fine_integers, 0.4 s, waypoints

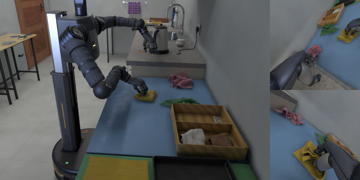R 440 -44 27, 32 4 -95, 95 0 32, 5, tips 17 42 122, 21 62 125, 4 61 125, -12 56 121, -28 58 109. L 447 301 213, -1 0 -100, -86 51 1, 36, tips 14 -21 124, 21 -72 125, 4 -72 125, -13 -73 122, -28 -75 109. Base. Camera 558 -1333 670, -11 89 -43, 99 14 2
44006,-4403,2664,20518,20746,3730,486,1652,4164,12184,2057,6211,12533,398,6089,12526,-1213,5593,12123,-2772,5768,10906,44724,30110,21258,15557,-27220,-45,3627,1447,-2112,12374,2095,-7241,12501,381,-7236,12507,-1258,-7265,12197,-2787,-7488,10921,0,0,0

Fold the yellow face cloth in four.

43444,-4413,2451,21292,21471,2383,2784,1502,2499,12456,2067,6624,12548,388,6687,12512,-1259,6811,12150,-2775,6913,10908,44782,30119,21245,15556,-27218,-52,3651,1459,-2087,12376,2092,-7247,12499,383,-7243,12504,-1255,-7271,12194,-2781,-7535,10920,-2,0,-1
